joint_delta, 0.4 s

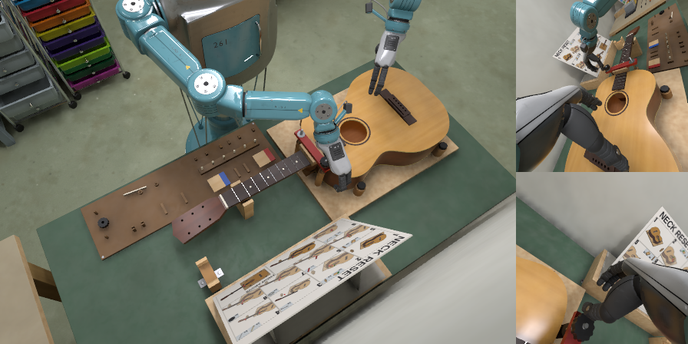R joints 91 -4 -85 52 48 -75 69, 645 29 164, 0 1 -100, 99 -14 0, 42, tips 25 21 124, 24 78 125, 6 78 125. L joints 80 76 -63 113 96 -65 -9, 461 304 229, 0 0 -100, -71 71 0, 96, tips 15 12 123, 21 -106 124, 4 -106 125. Torso joints 317. Base. Camera 919 -390 1089, -38 24 -89, 52 85 0

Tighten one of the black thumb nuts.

R491542495627484446563504t487495500i500500500m500500500 L499501500499502501498500 B500500499
